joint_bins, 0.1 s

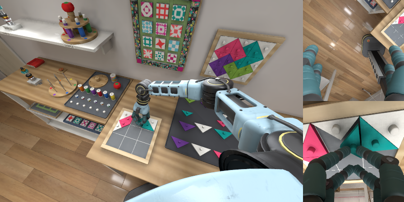R joints 65 28 -90 73 -88 71 -2, 463 -86 60, -23 25 -94, -73 -69 0, 7, tips 18 -12 131, 19 11 132, -19 6 130, -19 -6 130. L joints 149 46 -131 65 -58 112 -79, 472 392 553, 0 0 -100, 0 -100 0, 112, tips 19 66 131, 19 -66 131, -19 -66 131, -19 66 131. Torso joints 812. Base. Head -21 52. Camera 124 -26 685, 57 -22 -79, -36 -93 0

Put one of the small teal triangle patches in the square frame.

128 127 128 127 128 129 128 0 128 128 128 128 128 128 128 128 128 128 128 128 128 128 128 128 128 128 128 255 128 128 128 128 128 128 128 128 128 128 128 128 128 128 128 128 128 128
